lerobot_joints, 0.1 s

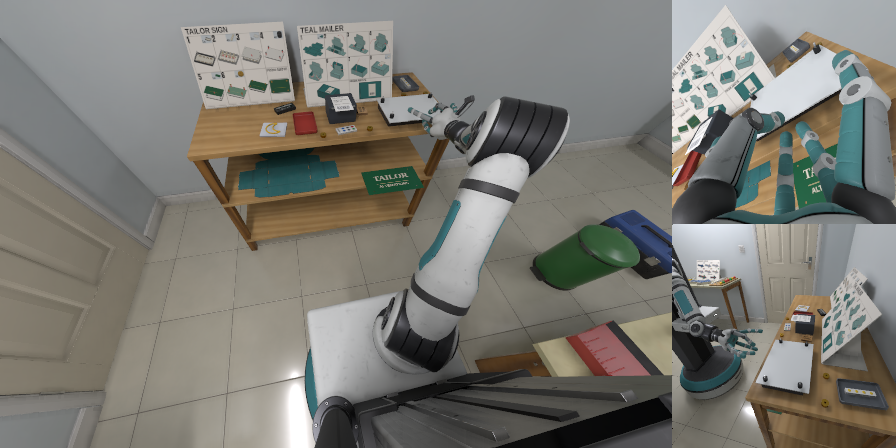R joints 38 35 92 116 40 47, 766 -359 885, 97 -2 -24, -24 1 -97, 26, tips 0 -12 147, 86 -28 146, 14 21 155, -12 22 155, -85 -28 147. Torso joints 429. Base. Head -11 55. Camera 12 171 1364, 56 -11 -82, -20 -98 0
{"j1.pos": 37.5, "j2.pos": 35.4, "j3.pos": 92.0, "j4.pos": 116.4, "j5.pos": 40.2, "j6.pos": 47.2, "grip.pos": 16, "thumb_x.pos": 0.0, "thumb_y.pos": -12.2, "thumb_z.pos": 146.7, "index_x.pos": 85.7, "index_y.pos": -28.2, "index_z.pos": 146.3, "middle_x.pos": 13.9, "middle_y.pos": 20.9, "middle_z.pos": 155.2, "ring_x.pos": -12.0, "ring_y.pos": 22.0, "ring_z.pos": 155.1, "little_x.pos": -85.4, "little_y.pos": -27.9, "little_z.pos": 147.0, "t1.pos": 428.6, "forward.pos": 0.0, "left.pos": 0.0, "turn_left.pos": 0.0, "pan.pos": -11.5, "tilt.pos": 55.2}

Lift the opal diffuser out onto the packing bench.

{"j1.pos": 36.7, "j2.pos": 38.4, "j3.pos": 89.4, "j4.pos": 117.0, "j5.pos": 39.3, "j6.pos": 46.6, "grip.pos": 16, "thumb_x.pos": 0.0, "thumb_y.pos": -11.6, "thumb_z.pos": 146.8, "index_x.pos": 85.7, "index_y.pos": -28.2, "index_z.pos": 146.2, "middle_x.pos": 13.7, "middle_y.pos": 20.5, "middle_z.pos": 155.1, "ring_x.pos": -12.1, "ring_y.pos": 22.0, "ring_z.pos": 155.1, "little_x.pos": -85.7, "little_y.pos": -28.3, "little_z.pos": 146.2, "t1.pos": 428.5, "forward.pos": 0.0, "left.pos": 0.1, "turn_left.pos": 0.0, "pan.pos": -11.5, "tilt.pos": 55.2}
